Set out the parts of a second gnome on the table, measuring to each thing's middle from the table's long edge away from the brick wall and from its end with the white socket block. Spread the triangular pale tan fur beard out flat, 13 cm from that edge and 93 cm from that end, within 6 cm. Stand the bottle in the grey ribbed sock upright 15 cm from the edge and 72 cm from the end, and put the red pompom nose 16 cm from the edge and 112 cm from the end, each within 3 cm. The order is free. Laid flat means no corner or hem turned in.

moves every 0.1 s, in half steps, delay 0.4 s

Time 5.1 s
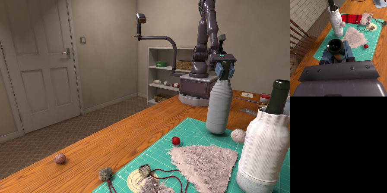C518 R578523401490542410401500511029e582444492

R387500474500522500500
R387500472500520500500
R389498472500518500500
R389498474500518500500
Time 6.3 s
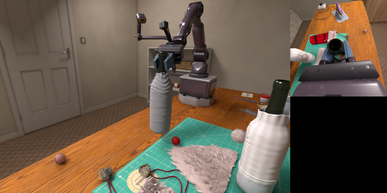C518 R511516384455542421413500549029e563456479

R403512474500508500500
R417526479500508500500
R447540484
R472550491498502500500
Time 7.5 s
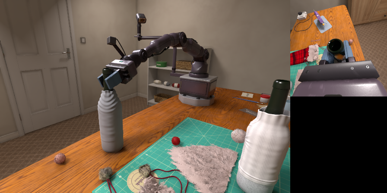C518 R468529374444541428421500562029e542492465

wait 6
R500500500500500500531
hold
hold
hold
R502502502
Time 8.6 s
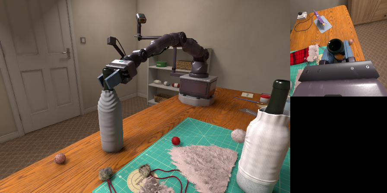C518 R468529374444541428421501562029e542492465

R510502508506500496500
R517498519510500492500
R529488535516500489500
R540486548523500483500
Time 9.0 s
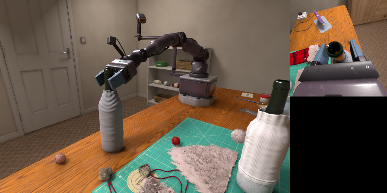C518 R468529374444541428421501562060e542491465

R554498546529494483500
R567520539531488483500
R573548523531480487500
R578568507528474491497
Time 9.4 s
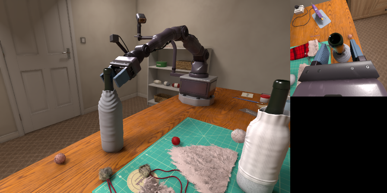C518 R473527379447551432421500562060e544484467

R580580501526470493500
R580580499524470493500
R578578501524470493500
R578576501524468493500
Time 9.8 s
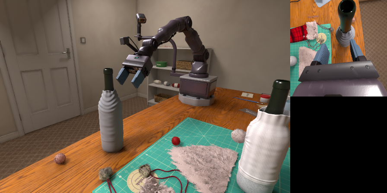C518 R487534386460569440415496553060e549473471

R576576501522468493500
R576576501520468493497
R576576503520468493497
R572572503520470493500
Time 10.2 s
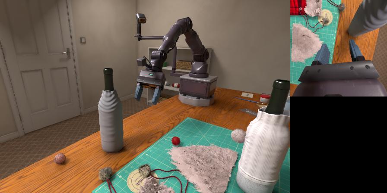C518 R504550386476581447405493532057e549475469

R566566500518472493500
R558556500516474493500
R544542502512480494500
R530526501506488496500
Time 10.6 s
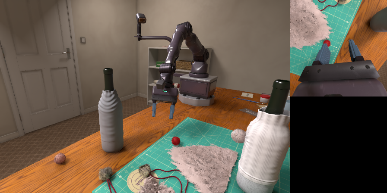C518 R520566386492590456400495507054e549480466

R514514501
R502504500502498500500
hold
hold
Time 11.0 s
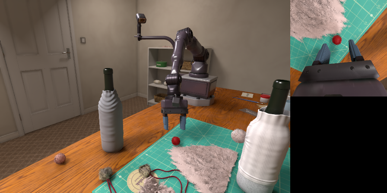C518 R531577386503594466400499490054e549487461

R500512496
R500526490498500500496
R501540486
R501546482
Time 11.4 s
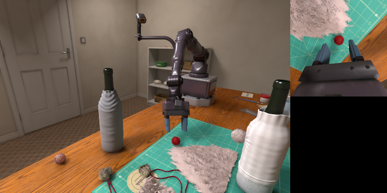C518 R532578386504594467401500489054e549489461

R503542482
R503530486
R500516494
R498506498500500500497
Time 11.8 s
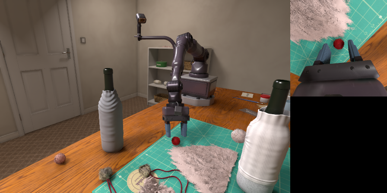C518 R532584384504594466401500489050e549493459

R500500500500500500497
R500498500500500500476
hold
R500500500
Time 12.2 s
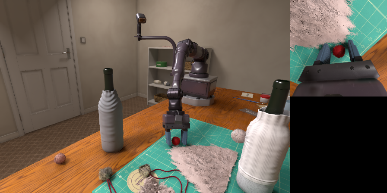C518 R533590382504594466401500489049e550501457

hold
hold
hold
R500486500
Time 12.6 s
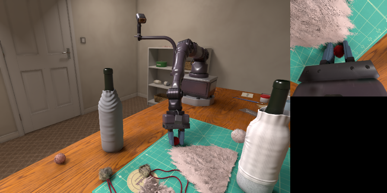C518 R532590382504594466401500489026e550501457

R500470502500502500500
R499448514500504500500
R499438532500506500500
R500448562500512500500
R501470588500518500500
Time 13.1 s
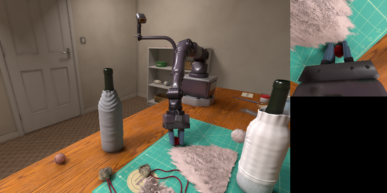C518 R533589382504594466401500488024e550500457

R500488604500522498500
R502498608502524498500
R502504608502526500500
R502504608500526500500
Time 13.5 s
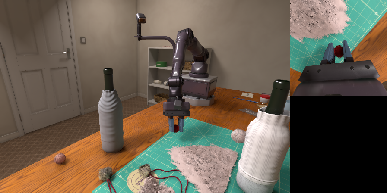C518 R533578389502594466400500494024e550486462

R500502610500528500500
R500502608502528500500
R500502608502530498500
R500506606500530498500
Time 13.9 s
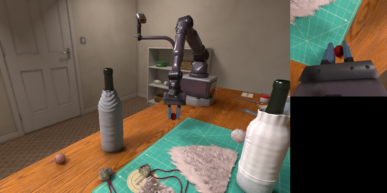C518 R533576411496594466401500511024e550471471

R500518594500530500500
R501534578500524500500
R500548552500516500500
R501552526500508500500
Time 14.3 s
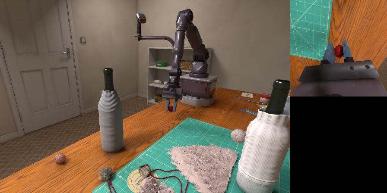C518 R533577434489594468405500532024e551463480

R502546510502504500500
R500536502
R500520500
R500506500
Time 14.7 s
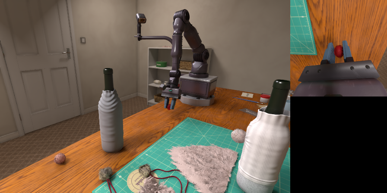C518 R533583451484594469412501548024e547464483

hold
hold
R500502500500500500520
hold
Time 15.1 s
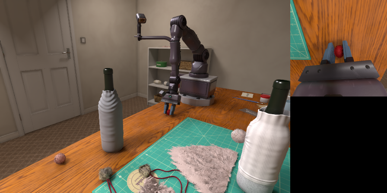C518 R534590452483594470413500550024e543471479

hold
hold
R500492500
R500480500
R502460502
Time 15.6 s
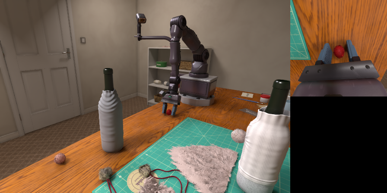C518 R534591452483594470413500550044e543471479

R502438502
R503430484498496500500
R506438452496490502500
R507458422496484502500
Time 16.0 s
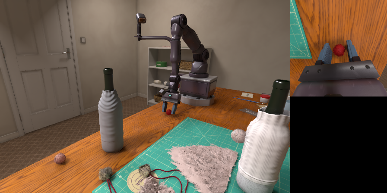C518 R534588452483594470413500549044e544469480

R508482402496480502500
R508498392494482504500
R508504392492484504500
R508504392492484502500
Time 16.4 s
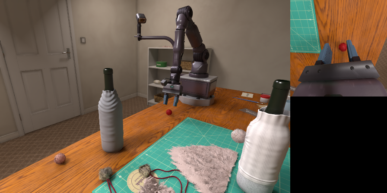C518 R535574446484593468411500545044e552459485

R508504392492486502500
R508502392492486502497
R508502394492488502497
R508502392492490502500
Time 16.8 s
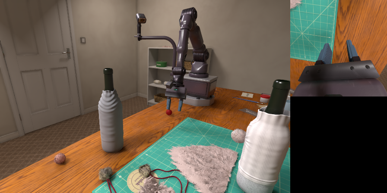C518 R536574424487591462406500533044e556462476

R508504392492490502500
R506504394492490502500
R506502394492492502500
R506502400494494502500
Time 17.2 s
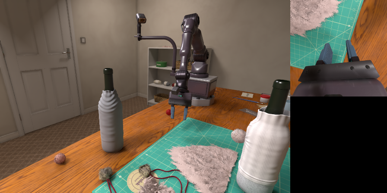C518 R538574401490589456403501524041e557470467

R505502410494494502500
R505502428494496502500
R502502448496496502500
R499502470
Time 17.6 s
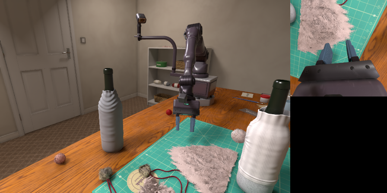C518 R539575378492587451402501517041e559482458

R498500488498500500500
R500500496
hold
hold
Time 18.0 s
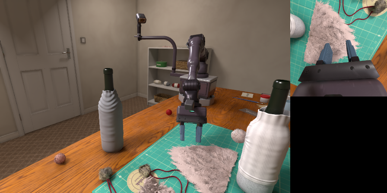C518 R540575364493585448401500514041e562495451

R500514498500500500495
R502530494500500500490
R504548490
R504558490498500502500
R502552494
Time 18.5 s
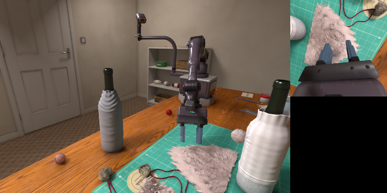C518 R540575363493585448401500514041e562497451

R500536498
R500518500
hold
hold
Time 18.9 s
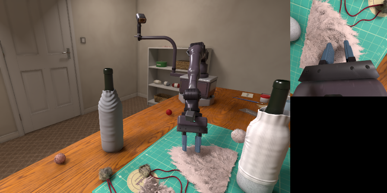C518 R541585361492585448401500514031e563505449

R492510512504500498500
R483512523506500498500
R468514543508500498500
R456514556512500498500
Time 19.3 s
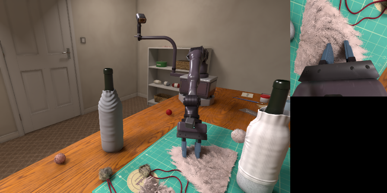C518 R541589361492584447401500514031e563509449

R445514570514502499500
R441514578516502499500
R437514582518500497500
R437516582518500497500
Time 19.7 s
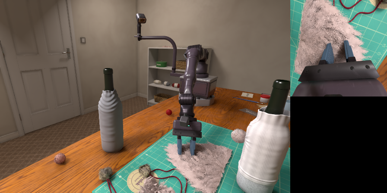C518 R536589366493586449401500514031e560507450

R437516582518500499500
R437516584518500499500
R437518584516500497500
R437516584516500497497
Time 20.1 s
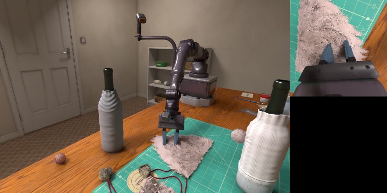C518 R524589381494591458401500515031e552500456

R437516584518500499496
R437514582518500499500
R439514582516500499503
R439512580516498499500
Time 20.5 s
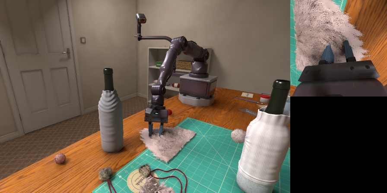C518 R511590396496594468401501516030e543497462

R445512576514498497500
R451512566512500496500
R462512551510500498500
R475512537508500500500
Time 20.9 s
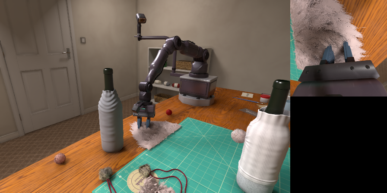C518 R498591412497597478401500516030e537497469

R487512524
hold
hold
hold
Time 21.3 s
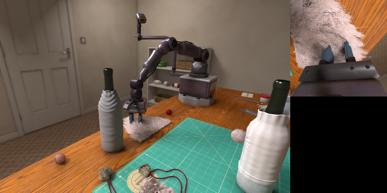C518 R489591423498599485401500515030e532498474

R502496506
R502478506502500498508
R506450506
R514424511502500500527
R529412527508500500500
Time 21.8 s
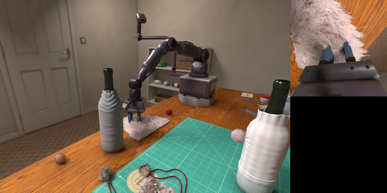C518 R488591425498599486401500515030e532498475

R541412540510500498526
R544420544510500498500
R540430542510500498510
R533448531510500498500
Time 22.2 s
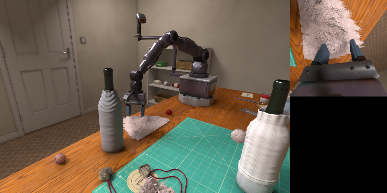C518 R490579427498599488401500515063e533489476

R521466519
R512484510504498498500
hold
hold
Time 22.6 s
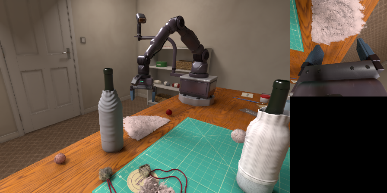C518 R499563436499600495401500515094e541471481

hold
hold
hold
hold
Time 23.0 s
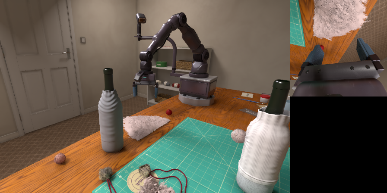C518 R501560438500600498401500515094e544467483

hold
hold
hold
hold
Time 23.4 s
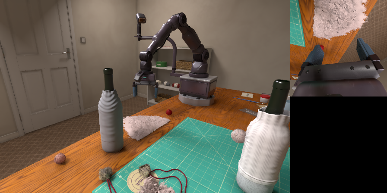C518 R501560438500600498401500515094e544467483

hold
hold
hold
hold
